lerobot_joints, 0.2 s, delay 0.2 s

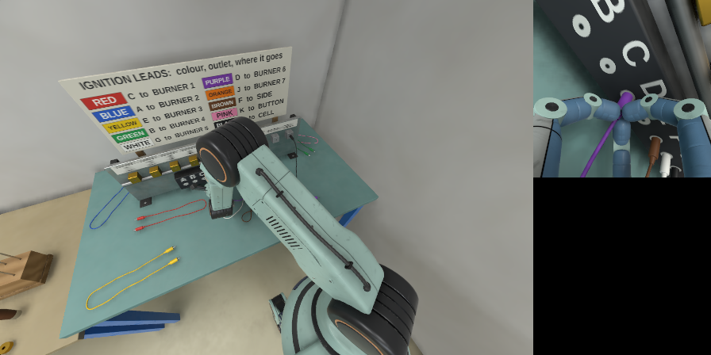R joints -27 52 109 32 -54 49, 610 213 888, 91 0 -42, 21 -86 45, 5, tips 0 -11 132, 8 5 132, -10 5 132. Torso joints 301. Base. Camera 37 181 1547, 58 -24 -78, -38 -92 0
{"j1.pos": -27.1, "j2.pos": 51.8, "j3.pos": 109.1, "j4.pos": 32.0, "j5.pos": -54.3, "j6.pos": 49.3, "grip.pos": 3, "thumb_x.pos": 0.0, "thumb_y.pos": -10.9, "thumb_z.pos": 131.6, "index_x.pos": 7.7, "index_y.pos": 4.5, "index_z.pos": 132.2, "middle_x.pos": -10.3, "middle_y.pos": 5.3, "middle_z.pos": 132.1, "t1.pos": 300.9, "forward.pos": 0.0, "left.pos": 0.0, "turn_left.pos": 0.0}

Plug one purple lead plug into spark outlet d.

{"j1.pos": -27.4, "j2.pos": 51.7, "j3.pos": 109.8, "j4.pos": 32.0, "j5.pos": -55.2, "j6.pos": 49.8, "grip.pos": 12, "thumb_x.pos": 0.0, "thumb_y.pos": -16.9, "thumb_z.pos": 132.8, "index_x.pos": 14.6, "index_y.pos": 8.4, "index_z.pos": 132.4, "middle_x.pos": -14.2, "middle_y.pos": 8.2, "middle_z.pos": 132.3, "t1.pos": 301.1, "forward.pos": 0.6, "left.pos": 0.0, "turn_left.pos": 0.0}
